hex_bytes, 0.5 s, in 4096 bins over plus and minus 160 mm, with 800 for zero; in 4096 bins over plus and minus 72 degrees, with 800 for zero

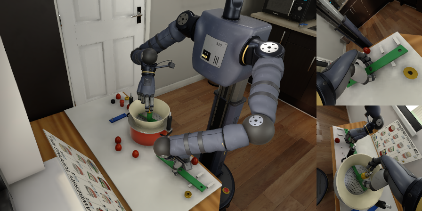R 2 646 875, 3 100 2, -6 2 -100, 41, tips 15 18 125, 24 75 125, 6 75 125, -10 41 59, -22 40 53. L 141 798 642, 0 100 0, -71 0 -71, 32, tips 15 -22 125, 24 -69 125, 6 -69 125, -10 -40 66, -21 -39 59. Camera 827, 4 59 81, 100 -6 0

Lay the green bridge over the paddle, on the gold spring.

7A37355677FF7FA76E7668008008008008008008008008008027F18368057FB83C8007FF806800800800E408077947EA8008398018008417F2800800800800800800
